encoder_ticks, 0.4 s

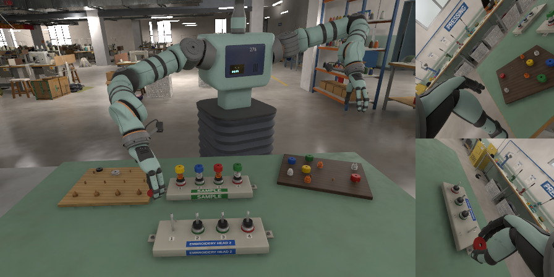R joints 37 71 -34 71 99 -57 5, 546 -492 112, -1 0 -100, 98 18 -1, 25, tips 13 18 104, 20 55 105, 6 56 106. L joints 90 92 -97 130 75 -49 66, 427 259 206, 0 0 -100, -94 34 0, 81, tips 13 10 103, 18 -89 104, 3 -90 105. Torso joints 321. Base. Camera 1086 -541 457, -87 31 -37, 35 94 -3
2467,2860,1659,2860,3175,1403,2102,25,13,18,104,20,55,105,6,56,106,3074,3094,950,3530,2901,1496,2796,81,13,10,103,18,-89,104,3,-90,105,321,0,0,2048

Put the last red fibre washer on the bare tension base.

2569,2733,1627,2707,3122,1397,2069,10,13,31,102,19,50,104,5,48,103,3074,3096,950,3533,2900,1496,2797,81,13,10,103,18,-89,104,3,-90,105,321,0,0,2048
